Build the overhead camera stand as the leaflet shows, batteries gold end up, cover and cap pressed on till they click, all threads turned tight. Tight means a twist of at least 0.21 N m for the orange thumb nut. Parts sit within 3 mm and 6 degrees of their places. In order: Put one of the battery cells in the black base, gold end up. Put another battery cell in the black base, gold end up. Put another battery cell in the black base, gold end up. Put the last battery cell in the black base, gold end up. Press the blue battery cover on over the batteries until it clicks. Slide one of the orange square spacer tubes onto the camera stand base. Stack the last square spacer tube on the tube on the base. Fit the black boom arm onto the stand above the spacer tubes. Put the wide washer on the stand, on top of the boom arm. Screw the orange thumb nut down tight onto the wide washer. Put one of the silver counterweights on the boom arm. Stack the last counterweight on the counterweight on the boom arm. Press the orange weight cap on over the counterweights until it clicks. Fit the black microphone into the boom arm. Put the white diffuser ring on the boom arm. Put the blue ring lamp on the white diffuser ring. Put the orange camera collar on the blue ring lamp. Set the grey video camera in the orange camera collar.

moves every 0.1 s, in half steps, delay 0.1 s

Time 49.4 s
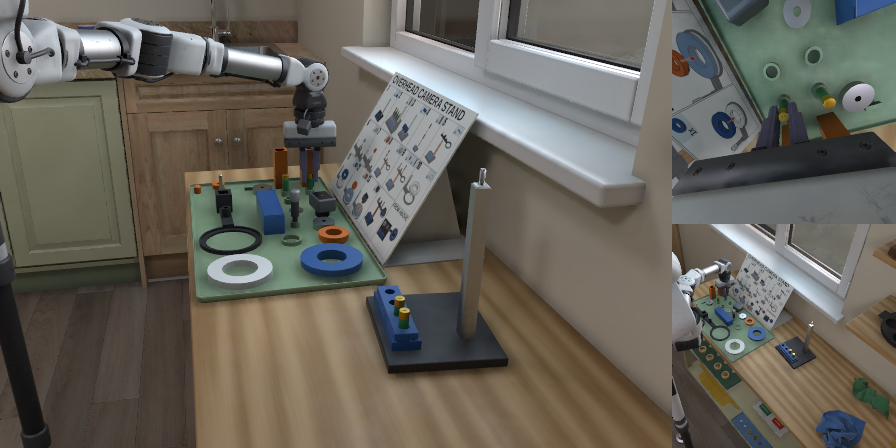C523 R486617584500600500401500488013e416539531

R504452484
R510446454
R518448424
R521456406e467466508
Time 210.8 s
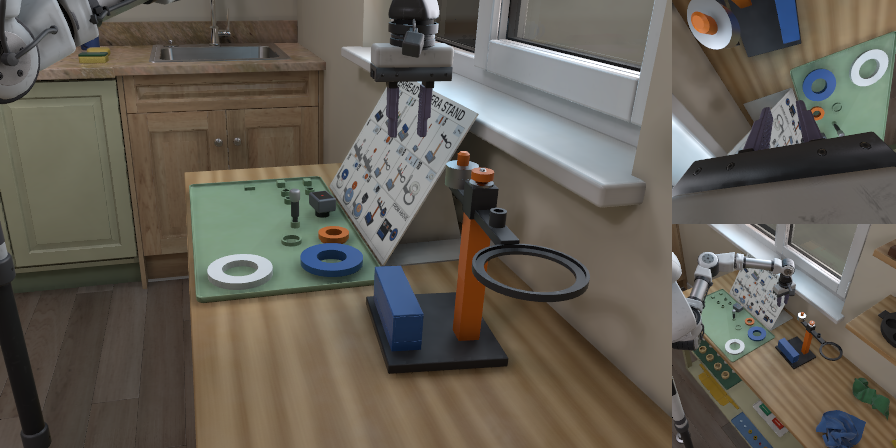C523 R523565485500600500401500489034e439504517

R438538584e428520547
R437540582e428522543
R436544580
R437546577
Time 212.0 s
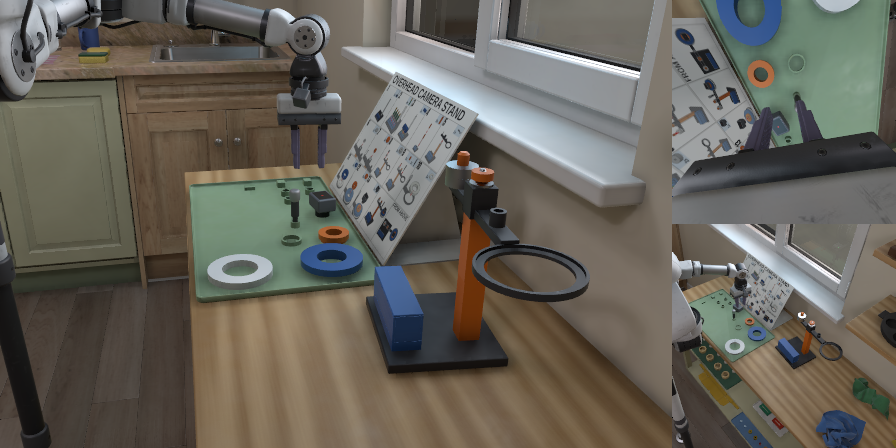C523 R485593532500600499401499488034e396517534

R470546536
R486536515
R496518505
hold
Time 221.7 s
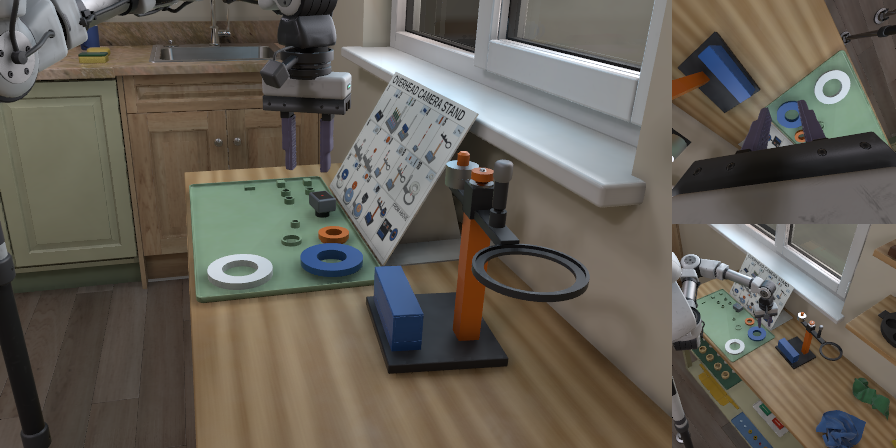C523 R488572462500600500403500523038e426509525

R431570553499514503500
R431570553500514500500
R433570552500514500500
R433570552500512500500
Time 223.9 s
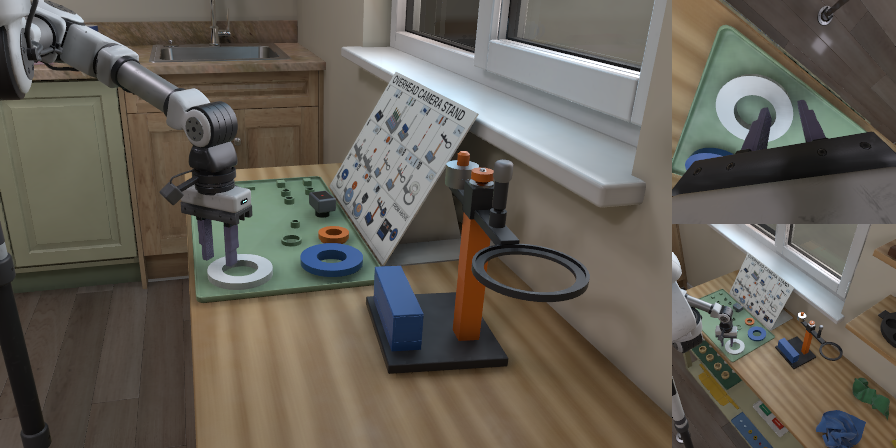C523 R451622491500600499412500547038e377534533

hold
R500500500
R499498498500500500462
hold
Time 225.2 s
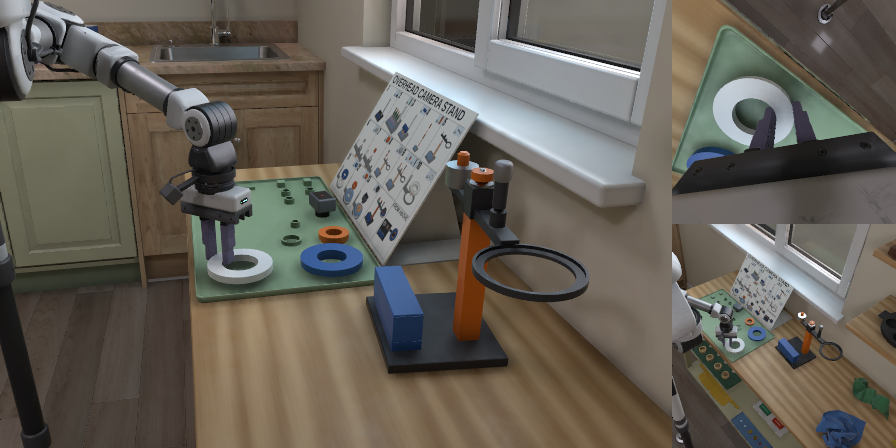C523 R451619490500600500412500547024e376532533

R500392500
R499386498
R502384496
R506386490499498503500e498448492
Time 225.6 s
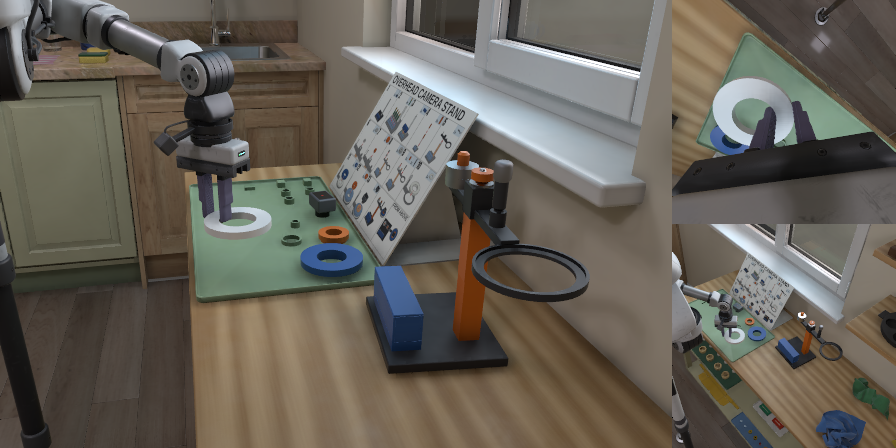C523 R451598490501600500412500547024e373519532

R512388481498496501500e509452492
R518392471498496501500
R526398457500494500500
R532404444498492501500
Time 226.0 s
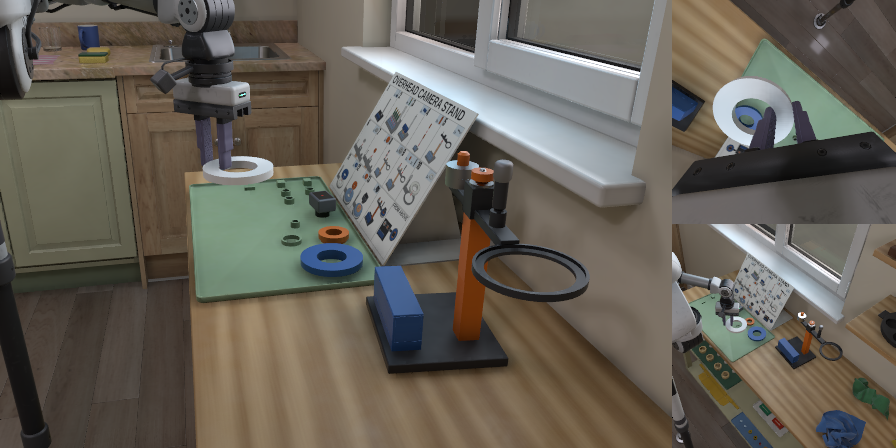C523 R453575487500600500411500545024e374508530

R538416431498490501500e576454494
R543428421497488499500e597480498
R550444412497488499500e614486495
R553456405497486499500e625496491
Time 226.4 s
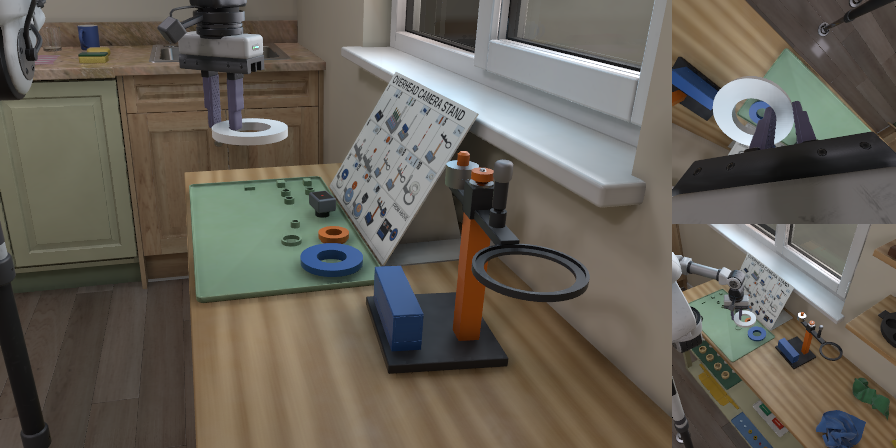C523 R461558474500600500408500539024e388499529

R554468403498486501500e627486478
R555474400497486499500e627496471
R556480399497486499500e625496460
R556484399497486499500e620496452
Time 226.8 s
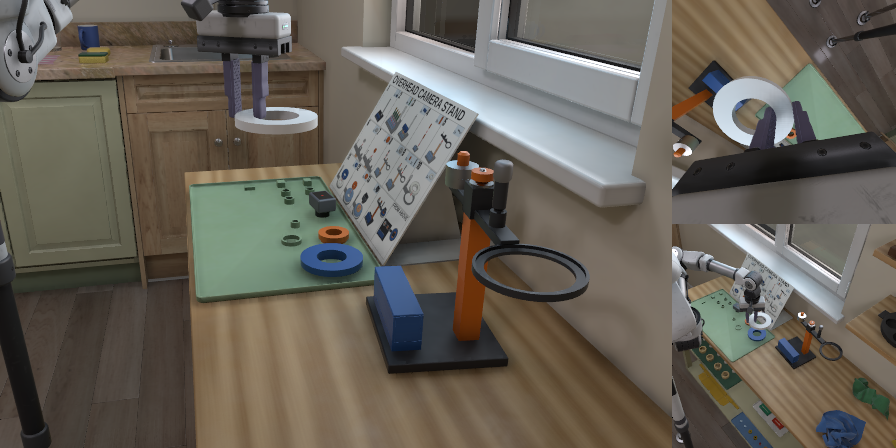C523 R473550452500600498404500529024e421497523

R559486400497486499500e620504443
R563488402497486499500e611504436
R569494405497486499500e598496430
R575500411497484499500
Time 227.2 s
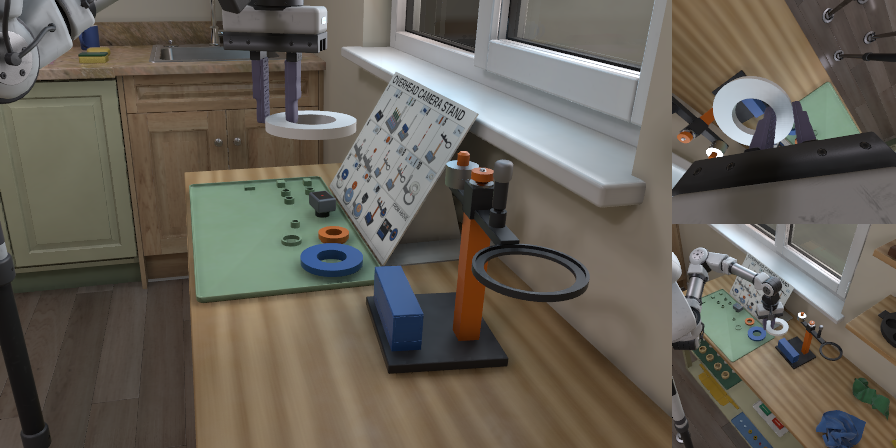C523 R483547434500600497402500520024e439497514

R580506415497484499500
R586510421497484499500
R590516428497486499500
R594520435496486498500
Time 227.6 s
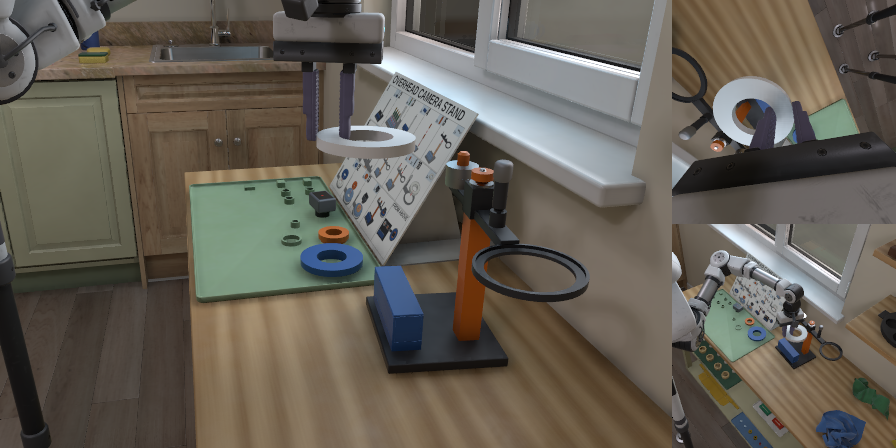C523 R501548415499600495400499508024e459496494

R597524440496486498500
R600528445497486499500e556530422
R601530447499486498500e555534416
R599532448499486498500
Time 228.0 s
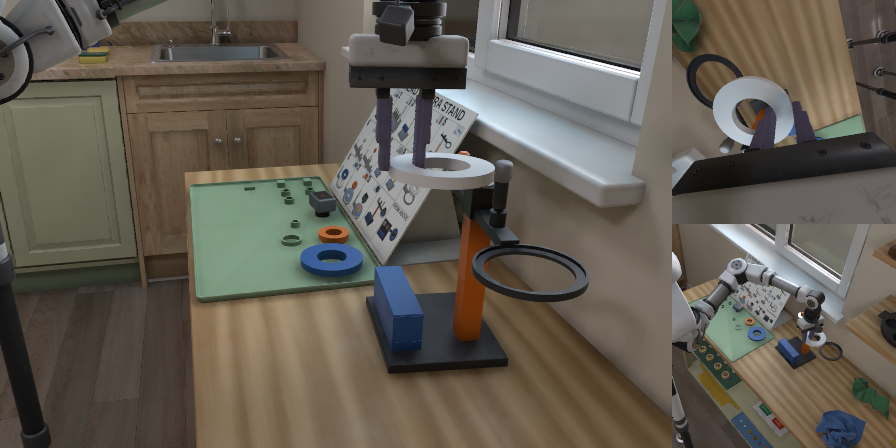C523 R518553404499600493400499500024e468499482

R591540453499486498500
R575550462499488498500
R546554480499494498500
R520550495
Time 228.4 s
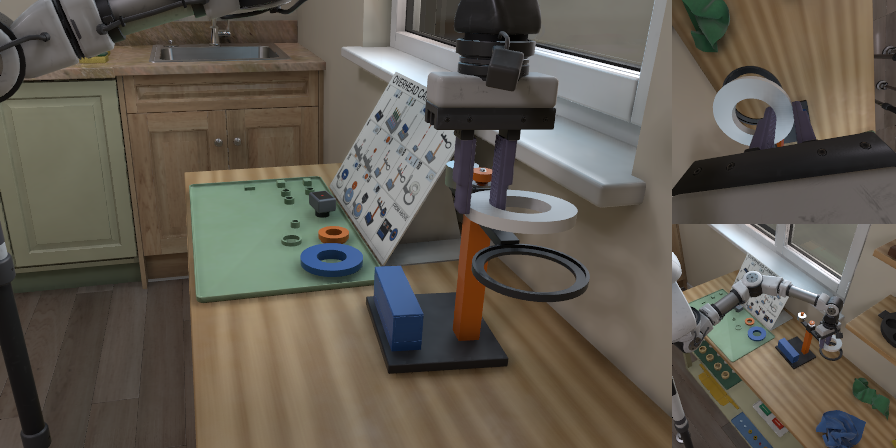C523 R536561394499600493400499490024e476506466

R505532504
hold
hold
hold
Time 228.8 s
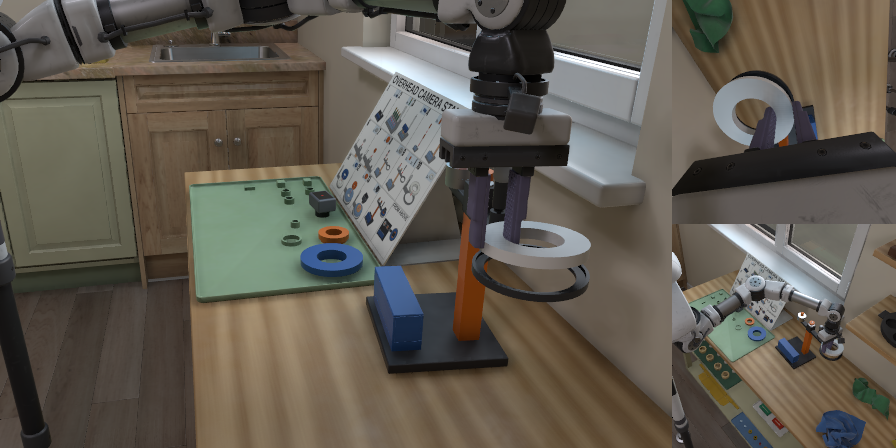C523 R538568393500600493401499490024e477510465

hold
hold
hold
R501500502
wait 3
R501512497499500498500
R499522494
R500526496
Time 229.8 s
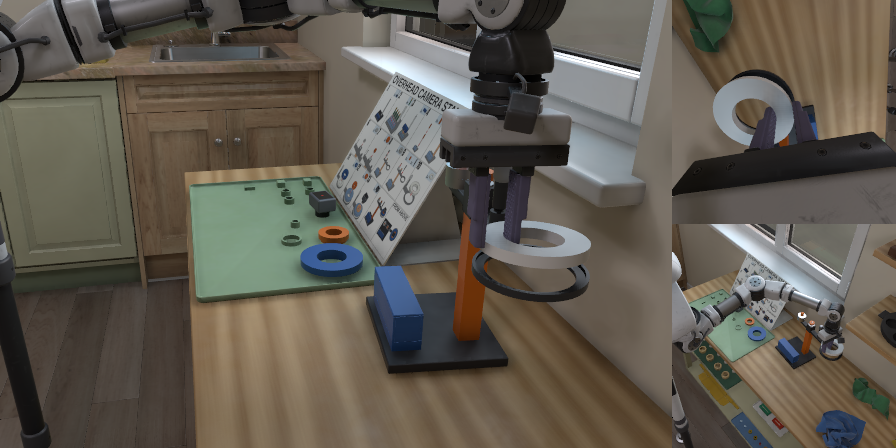C523 R539569393501600492401500490024e478511465

R501520497
R499512503
R499506505
hold
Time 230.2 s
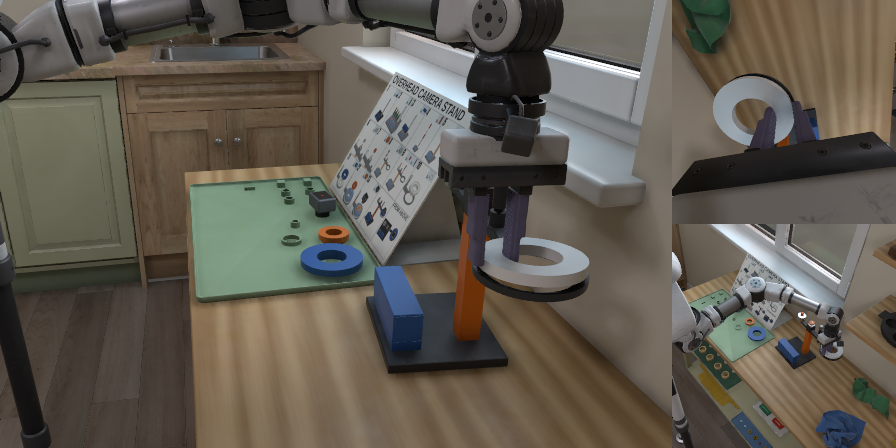C523 R539572393501600492401500490024e478512465

hold
R500502500504500500500
R500502500507500500500
R501504497509500499500
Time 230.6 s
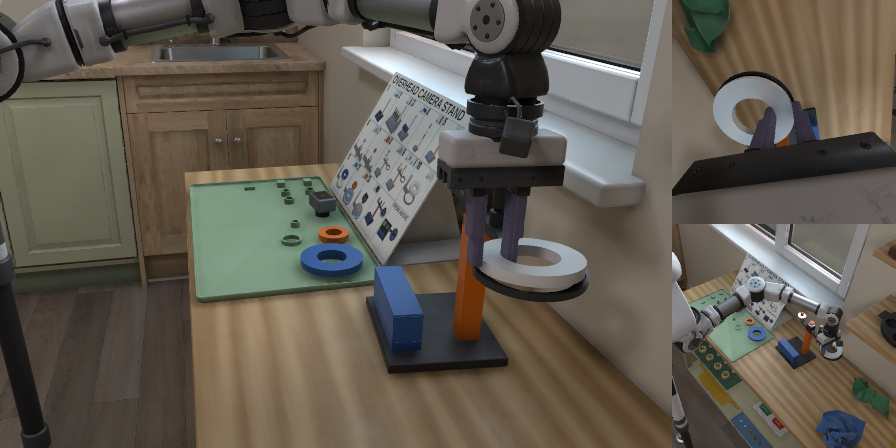C523 R539573393501600494401500490024e478512464

R501504497509500499500
R502504499507500500500
R503504501
hold
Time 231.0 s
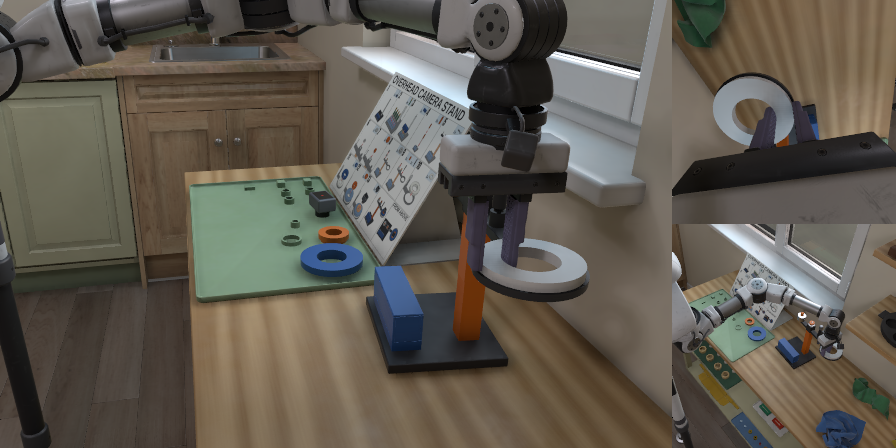C523 R539574393500600499401500490024e479512461

hold
hold
hold
R500500500500500500514
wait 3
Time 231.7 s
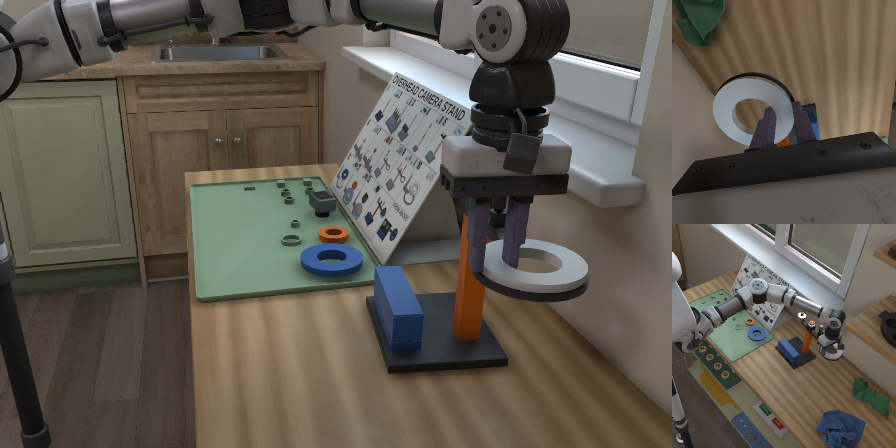C523 R539574393501600500401500490035e479512461

hold
hold
R498490501
R498472501
R490460518500500500504
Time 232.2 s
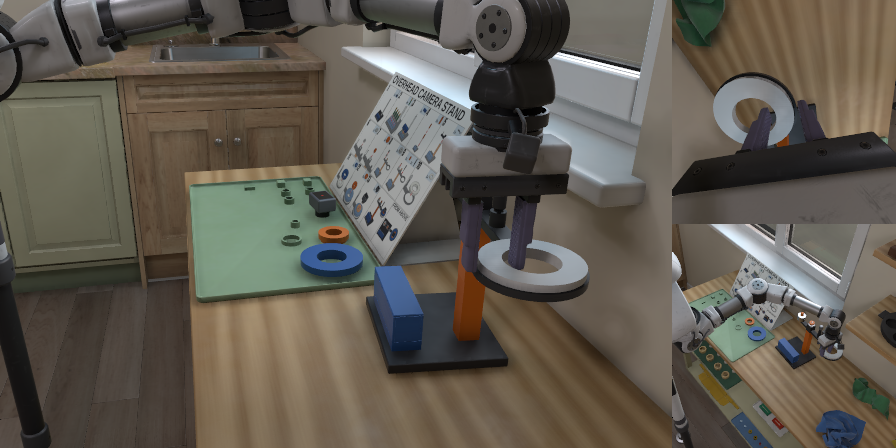C523 R539573393501600499401500490038e478510462

R473458544
R456470571
R446486586
R443500592
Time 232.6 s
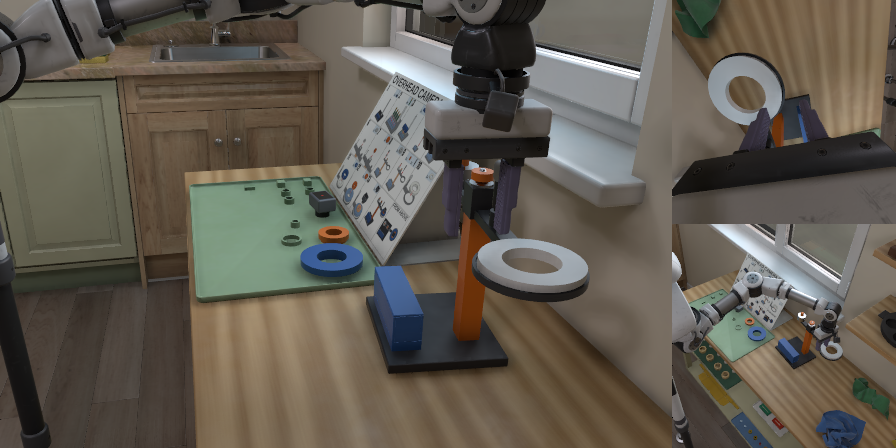C523 R534566401501600499401501490042e475506470

R442506595
R443510597
R443514597e444502589
R446518597
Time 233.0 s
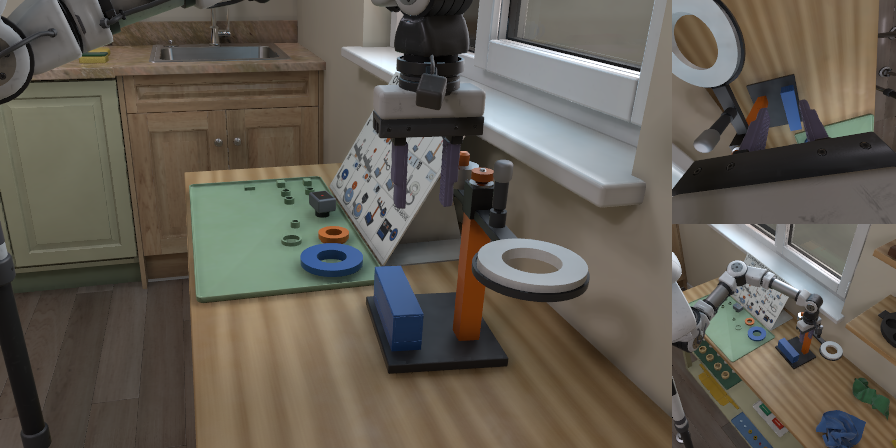C523 R522567419501600499401501490042e465503490

R450522595
R451526597
R452528596
R455532597
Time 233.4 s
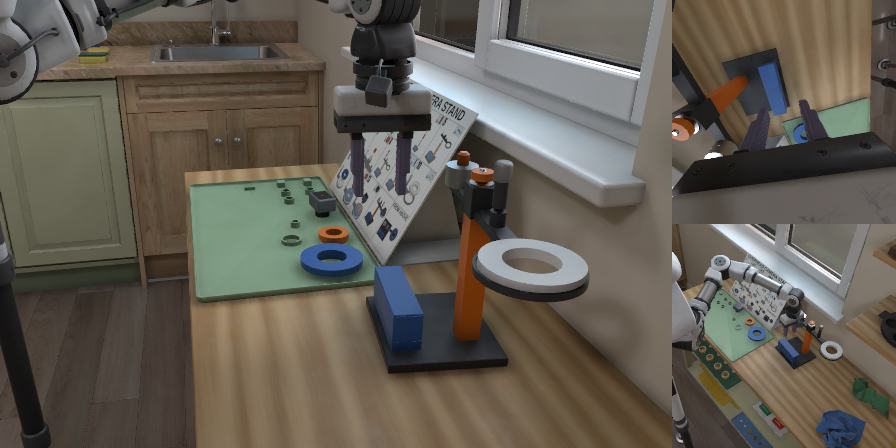C523 R511571441501600499401501490042e448504510

R459538595501500502500
R459542595
R460544594
R462546592501502502500e428530547
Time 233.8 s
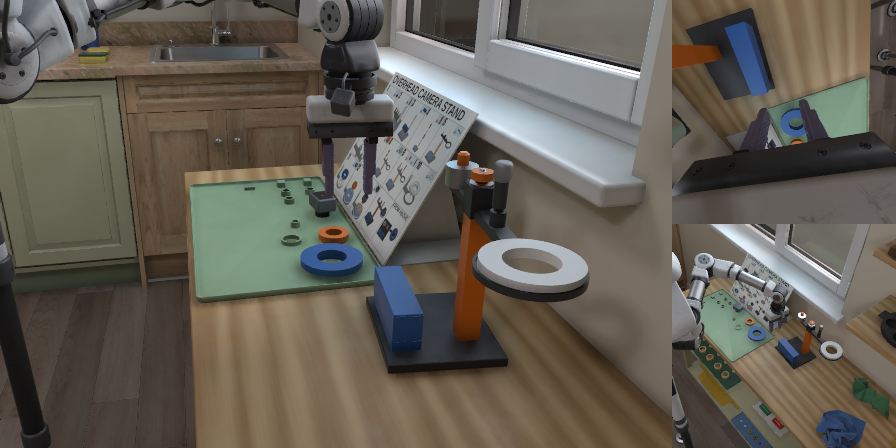C523 R502579460501600500401500490042e433507521

R464546591e431530541
R465550590
R466556588
R470564578
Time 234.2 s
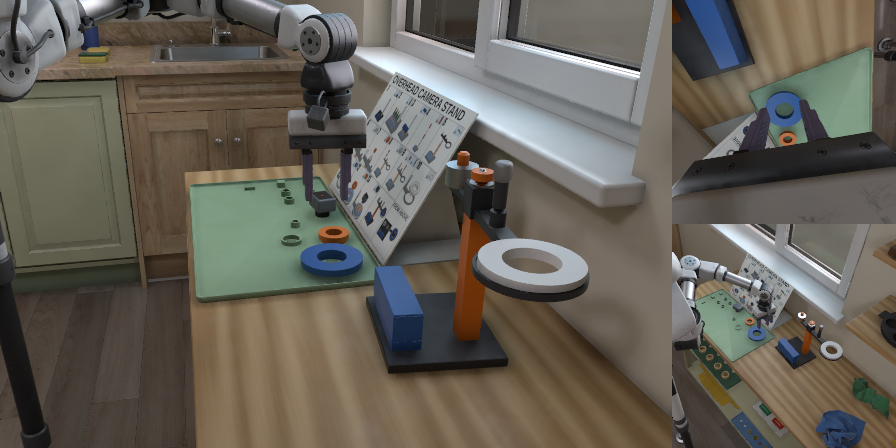C523 R496588477500600500400500491042e422512527

R474572566
R480580549
R486586532
R492578518500500500500
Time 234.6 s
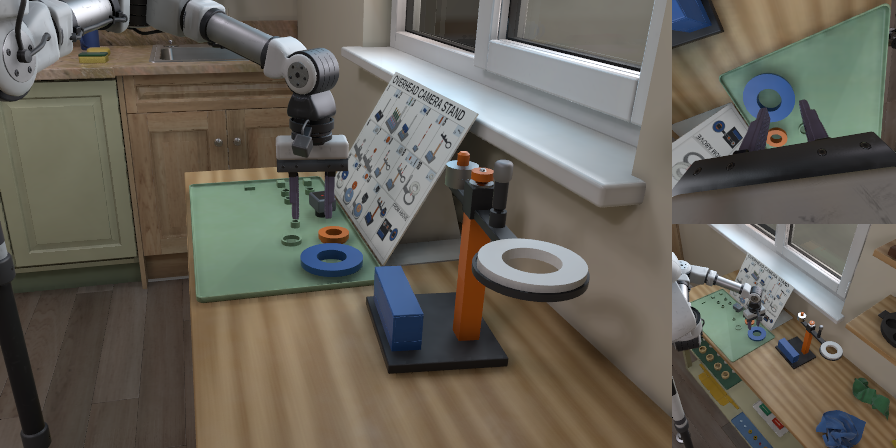C523 R490604491500600500400500491042e413521532

R496564509
R498542504
R500520500
hold
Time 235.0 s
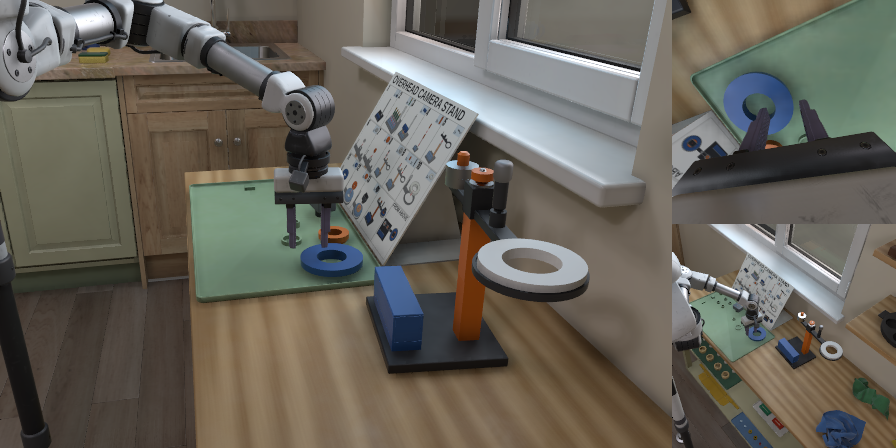C523 R489616493500600500400500491042e413526532

hold
hold
R500514500
R501528502
R501534502
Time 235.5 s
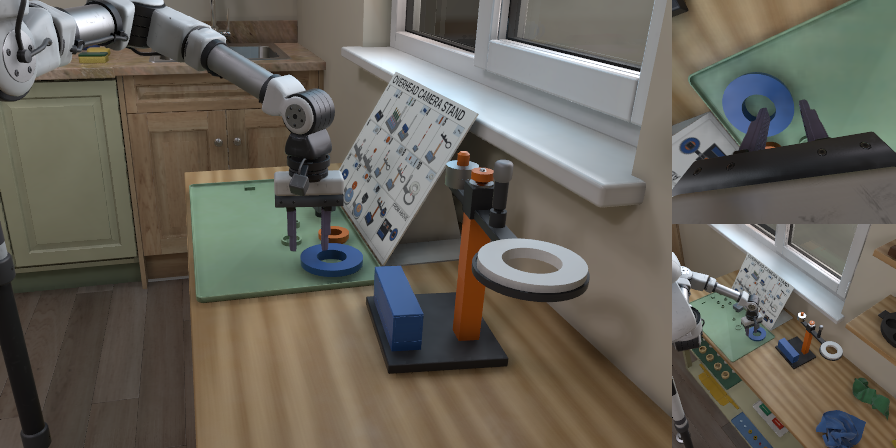C523 R489618493500600500400500491042e414527532

R500528500
R499518498
hold
hold
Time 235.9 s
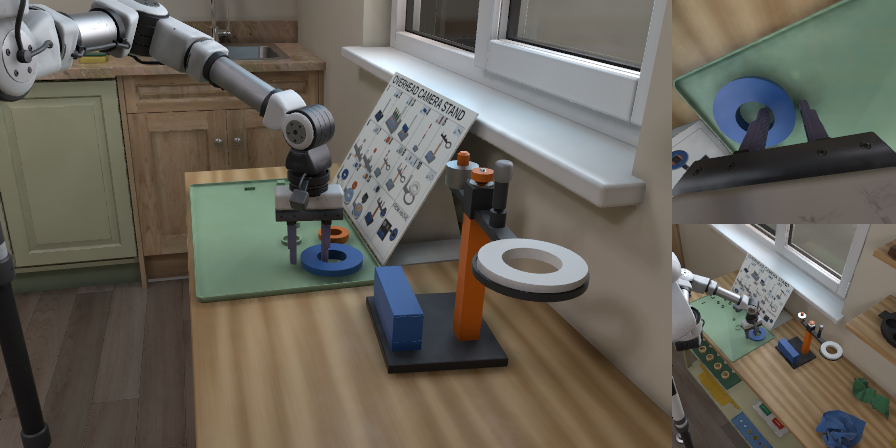C523 R489623493500600500400500491042e414530532

R500498500500500500460
R500498500500500500460
R500500500500500500460
hold
R500500500500500500471
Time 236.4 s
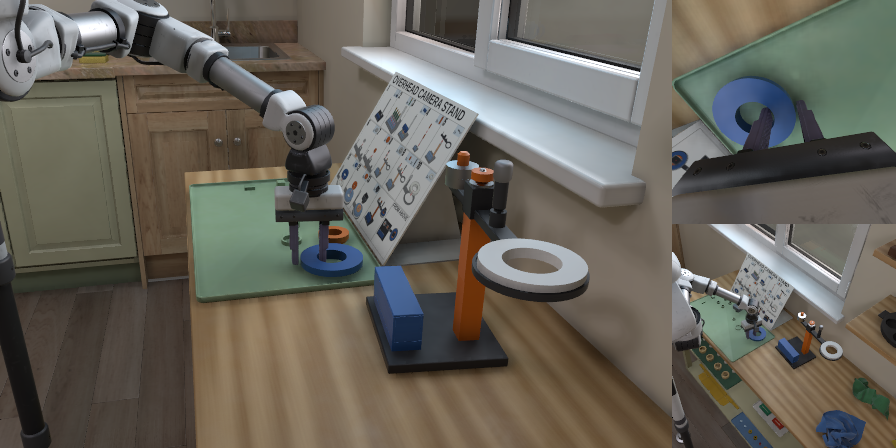C523 R489622493500600500400500491029e414529532

hold
R500498500
R500480500
R500456500
R502428499
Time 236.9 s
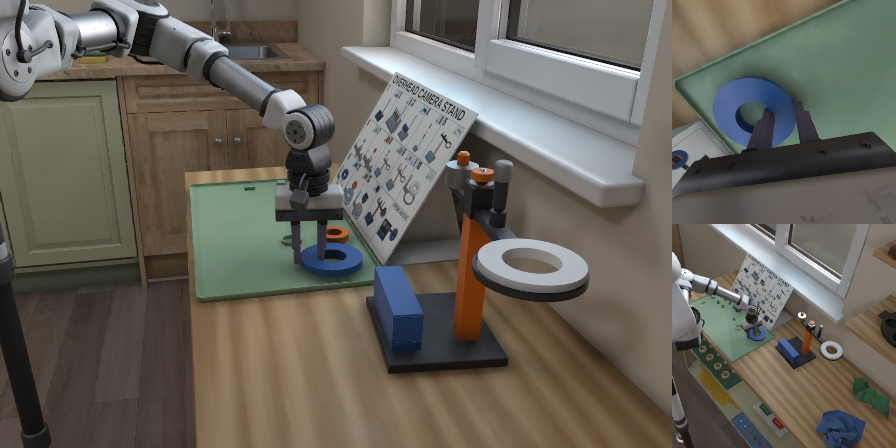C523 R489621493500600500400500491029e414529532

R503408493
R504394488
R507392480e492448495
R511392472498498501500e504452491
